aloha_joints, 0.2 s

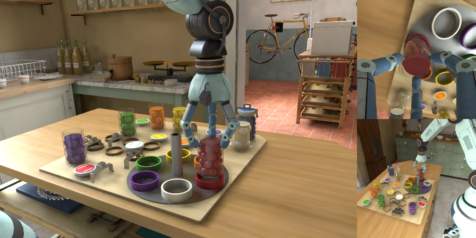R joints 30 26 105 3 45 -112, 421 -241 123, 0 0 -100, 17 98 0, 51, tips 0 -35 146, 31 18 146, -27 15 146. Torso joints 318. Base. Camera -143 -511 366, 81 51 -30, 52 -85 -4
[0.519, 0.457, 1.835, 0.052, 0.781, -1.951, 0.36, 0.000, -0.035, 0.146, 0.031, 0.018, 0.146, -0.027, 0.015, 0.146, 0.318, 0.000, 0.000, 0.000]

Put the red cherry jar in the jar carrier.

[0.516, 0.458, 1.842, 0.052, 0.773, -1.949, 0.26, 0.000, -0.022, 0.143, 0.014, 0.008, 0.141, -0.011, 0.006, 0.140, 0.318, 0.000, 0.000, 0.000]
